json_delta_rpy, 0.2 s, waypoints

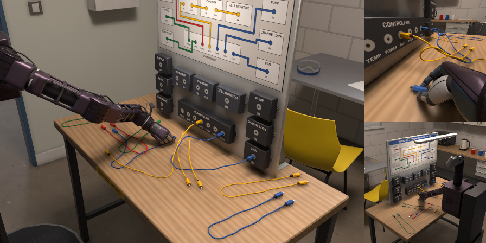R 639 -272 811, 64 4 -77, 5 -100 0, 2, tips 13 28 104, 15 49 105, 5 37 58, -8 34 52, -18 33 47. Base. Camera -134 -1366 1568, 54 71 -45, 80 -61 0

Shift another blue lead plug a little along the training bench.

{"arm": {"position": {"x": 0.2, "y": -0.1, "z": 1.1}, "rotation": {"roll": 0.1, "pitch": 0.0, "yaw": 0.0}, "grip": 0.00, "thumb": {"thumb_x": 0.0, "thumb_y": 11.0, "thumb_z": -3.0}, "index": {"index_x": 0.0, "index_y": -11.0, "index_z": -4.0}, "middle": {"middle_x": 0.0, "middle_y": -0.1, "middle_z": -2.1}, "ring": {"ring_x": 0.0, "ring_y": 0.0, "ring_z": -1.5}, "little": {"little_x": 0.0, "little_y": 0.0, "little_z": -2.0}}, "base": {"forward": 0.2, "left": -0.1, "turn_left": 0.0}}
